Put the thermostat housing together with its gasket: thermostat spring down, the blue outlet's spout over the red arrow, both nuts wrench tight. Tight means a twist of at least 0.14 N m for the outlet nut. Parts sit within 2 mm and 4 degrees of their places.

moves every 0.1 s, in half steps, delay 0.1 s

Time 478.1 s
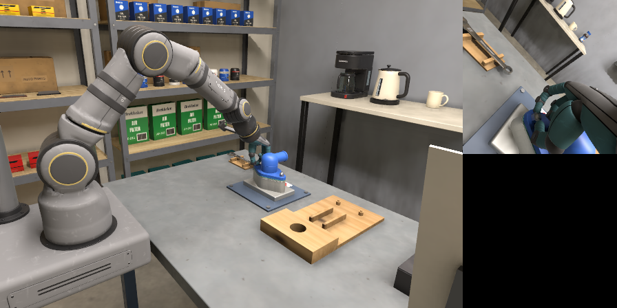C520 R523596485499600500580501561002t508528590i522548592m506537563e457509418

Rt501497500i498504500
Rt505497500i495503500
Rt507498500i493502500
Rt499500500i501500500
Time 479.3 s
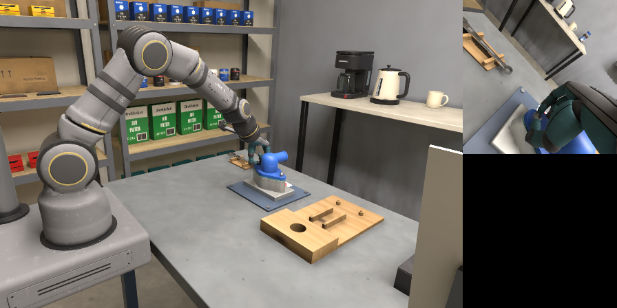C520 R523596485499600500579500561004t514527590i515550592m506537562e457509418

Rt500499500i500498499
Rt501501499i501498498m500500497
hold
R500500498t500502500i500497499
Rt500502500i500497499m500500497
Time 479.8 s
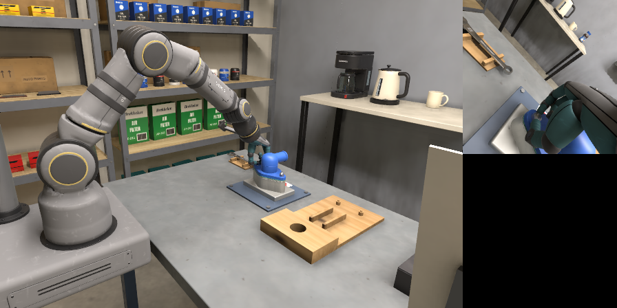C520 R523596485499600500579500561004t515526590i516549592m506537560e457509418

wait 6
Rt500502499
Ri501496498m500500499
hold
hold
hold
hold
hold
Ri500499499m500500501
Rt500498500i500504500m500500502
Rt499497500i501505500m500500503
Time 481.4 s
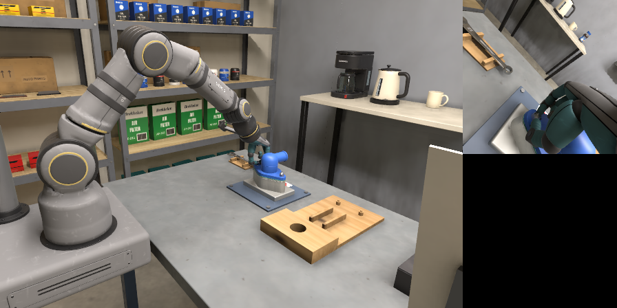C520 R523596485499600500579501561004t515527590i515550592m506537557e457509418

Rt497498500i504503500
Rt493500500i507500500m500500502
Rt491501500i508497500m500500502
Rt493502500i506496500
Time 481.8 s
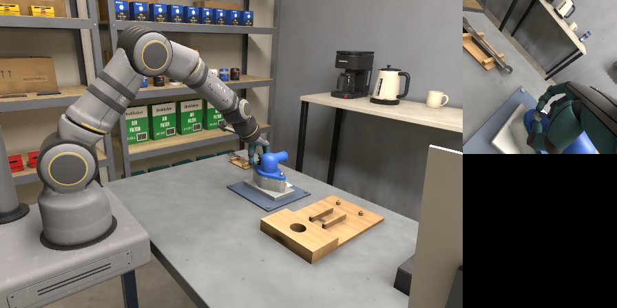C520 R523596485499600500579500561007t510525590i521553592m506537560e457509418

Rt497503500i501495500
Rt502506499i498494499m500500501
Rt504507499i496493498
Rt505505499
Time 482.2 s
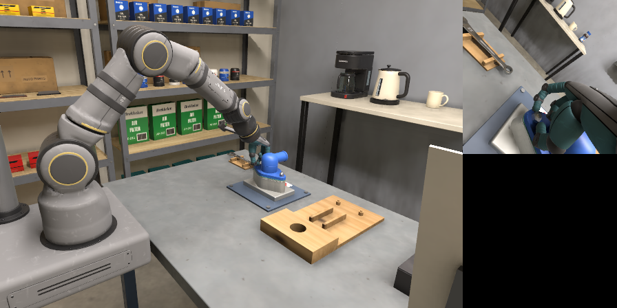C520 R523596485499600500579500561000t506529590i523547592m506537561e457509418

Ri497496499
Rt505502499i497497498
Rt505502499i496497498
Rt506502499i496497498m500501501
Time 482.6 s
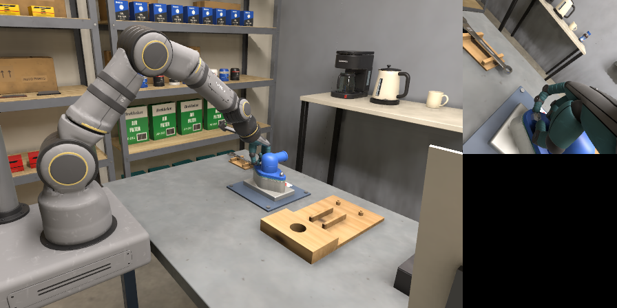C520 R523596484499600500580500561000t508530590i521548592m506537561e457509418

Rt507502499i496497498
Ri496497498
Rt507503498
hold
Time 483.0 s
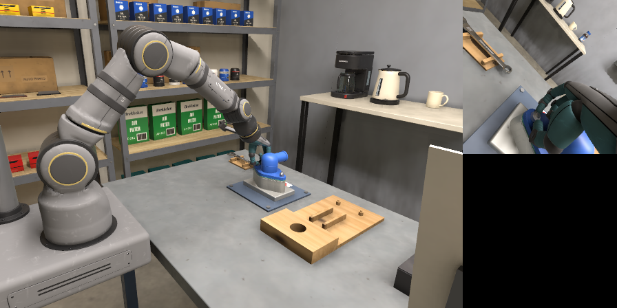C520 R523596484499600500580501561003t512528590i516549593m506538562e457509418

Rt504499499i499500499
Rt503497499i499504499
Rt502497500i499505500
Rt498498500i502503500
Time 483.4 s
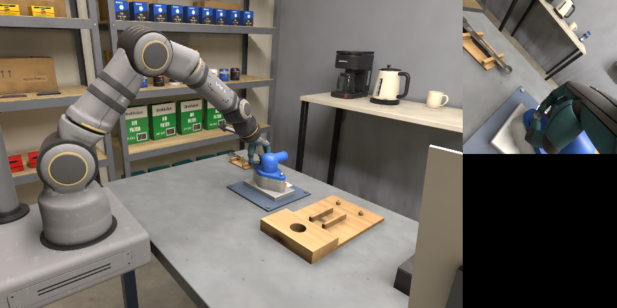C520 R523596485499600500579500561007t516525590i515553592m506538562e457509418

Rt494499500i506500500
Rt490501500i509498500
Rt491502500i508497500
Rt495503500i504496499
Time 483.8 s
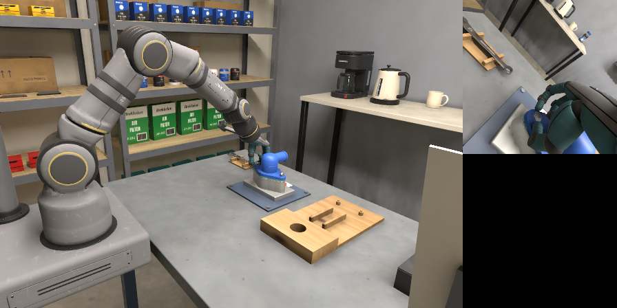C520 R523596485499600500579500561007t507525590i523552592m506538562e457509418

Rt500505500i499494499
Rt503507499i496493498
Rt505505499i496494499
hold
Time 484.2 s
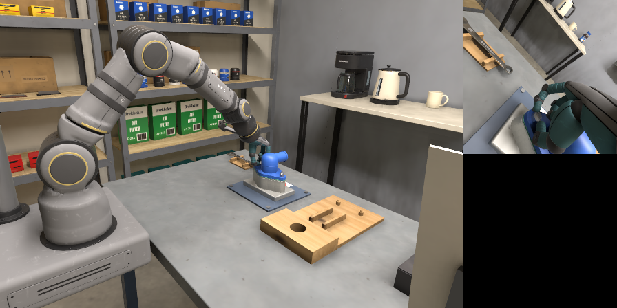C520 R523596485499600500579500561000t507530590i523547591m506538562e457509418

Rt504502499
Rt504502499i497497498
Rt504502499i496498498
Rt505502499i496498498
Rt506502499i496497498
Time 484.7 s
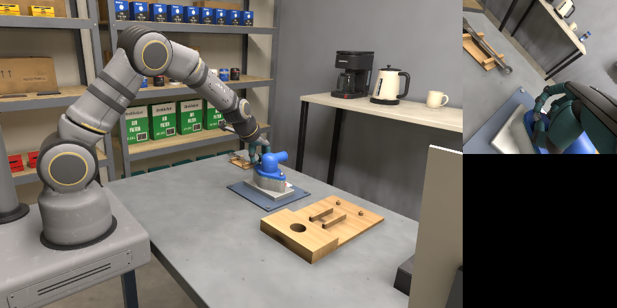C520 R523596485499600500579500561001t510529590i520548592m506538562e457509418

hold
Rt505503498i498496498
Rt503499500i499500500
Rt502498500i499503500
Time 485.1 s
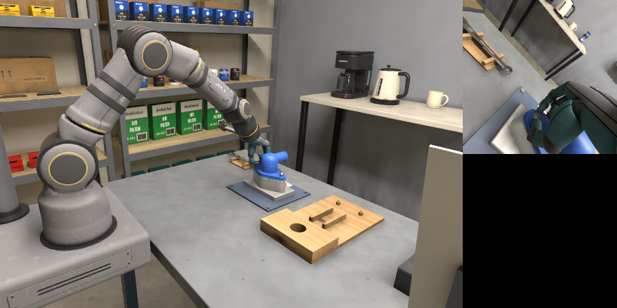C520 R523596485499600500579500561003t514528590i516549592m506538562e457509418

Rt501497500i499505500
Rt499497500i500504499
Rt495498500i504502500
Rt491500500i508499500
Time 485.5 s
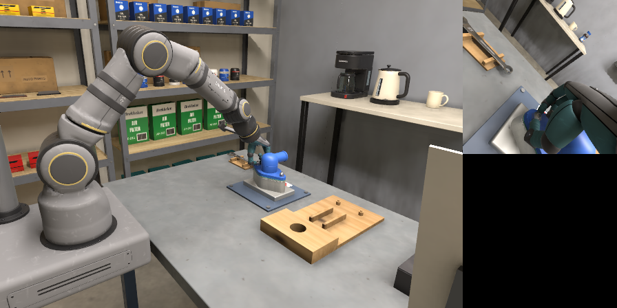C520 R523596484499600500579501561008t515525590i515553592m506538562e457509418

Rt490502500i509497500
Rt493503500i505496500
Rt498504500i501495499
Rt503506499i498494498
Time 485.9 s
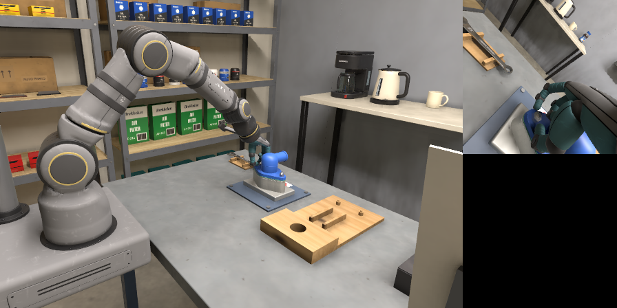C520 R523596485499600500579500561005t505526590i524550592m506538562e457509418

Rt505507499i497493498
Rt505504499i497495499
hold
Rt504502499i496497498
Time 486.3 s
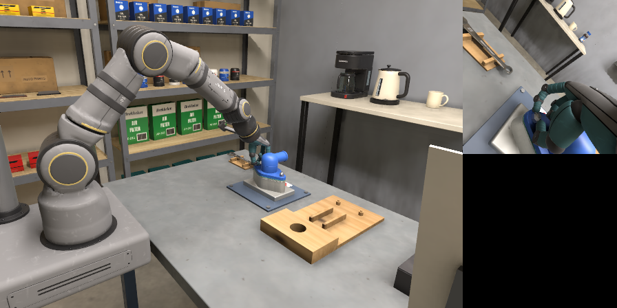C520 R523595485499600500579500561000t507530590i523547592m506538562e457509418

Rt505502499i496497498
Rt506502499i496497498
Rt506502498i496497497
Rt505503498
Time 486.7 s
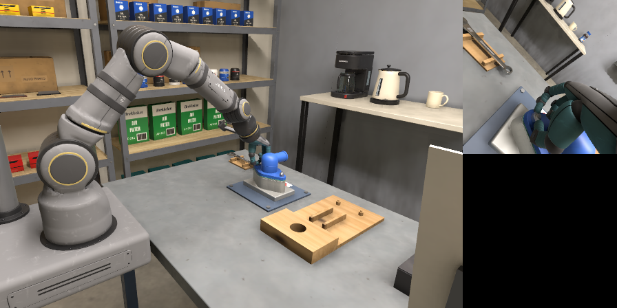C520 R523595485499600500579500561002t510529591i520548593m506538562e457509418

Rt504503498i497496498
R500500500
Rt502498500i499501500
Rt502497500i500504500
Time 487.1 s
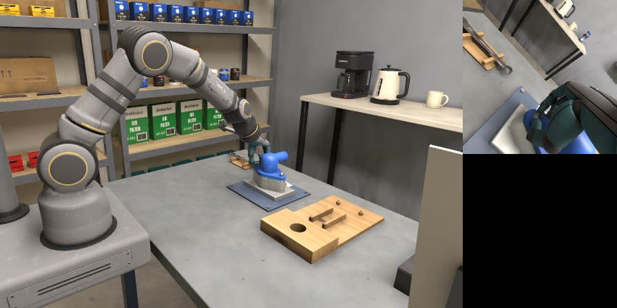C520 R523596484499600500579500561003t514528590i515549592m506538562e457509418

Rt501496500i500505500
Rt497498500i502503500
Rt493500500i507500500
Rt490501500i509497499
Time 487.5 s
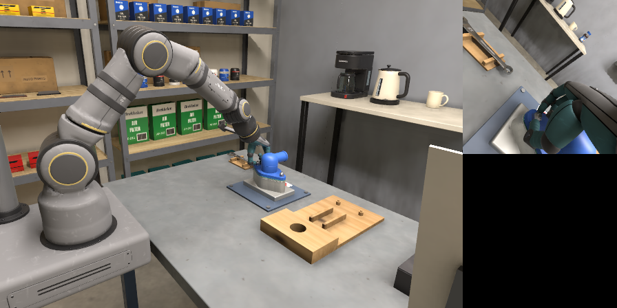C520 R523596485499600500579500561008t515524590i515554592m506538562e457509418

Rt491502500i507497500
Rt496503500i503496499
Rt501505499i499494499
Rt504507499i496493498
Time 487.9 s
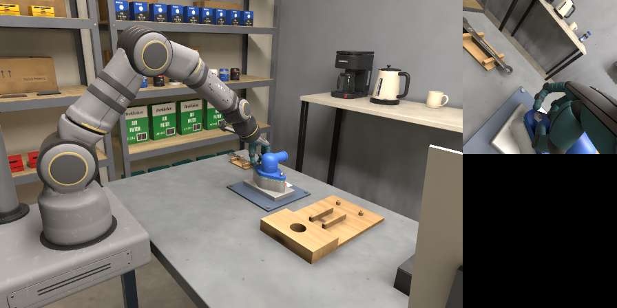C520 R523596485499600500579500561004t505527590i524550592m506538562e457509418

Rt505505500
Rt504503500
Ri497497498
Rt504502498i496497498
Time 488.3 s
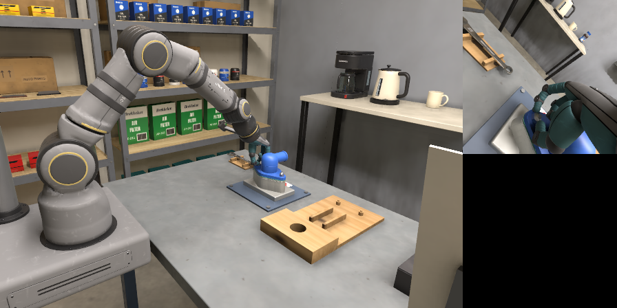C520 R523596485499600500579500561000t508530590i522547592m506538562e457509418

Rt505502498
Rt506502498i496497498
Rt506503498
Ri497496498
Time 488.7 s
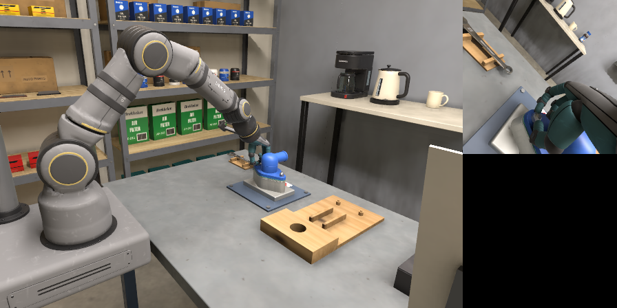C520 R523596485499600500579500561003t512528590i518549592m506538562e457509418

Rt504504498i498496498
Rt502499500i499500500
Rt501498500i499503500
Rt501496500i499505500
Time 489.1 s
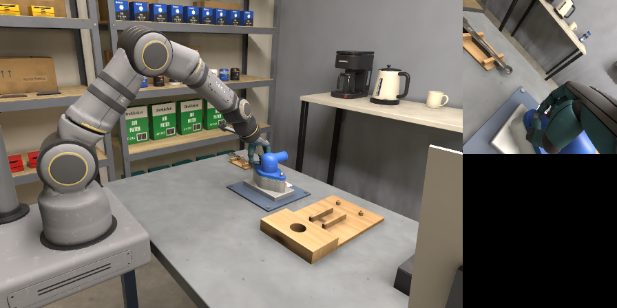C520 R523596485499600500579500561004t515527590i515550592m506538562e457509418

Rt499497500i501504499
Rt495499500i505502499
Rt491501500i509498500
Rt490502500i508497500
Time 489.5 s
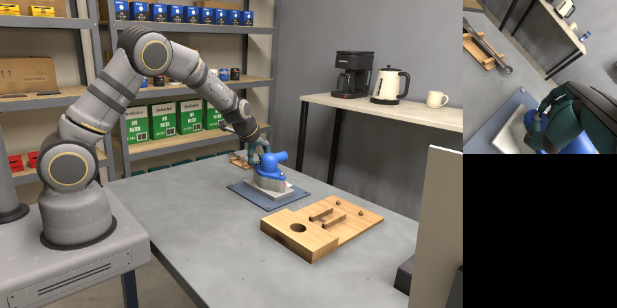C520 R523596485499600500579500561008t512524590i518554591m506538562e457509418

Rt494503500i505496500
Rt499505500i500495500
Rt503506499i497493499
Rt504506499i496493498
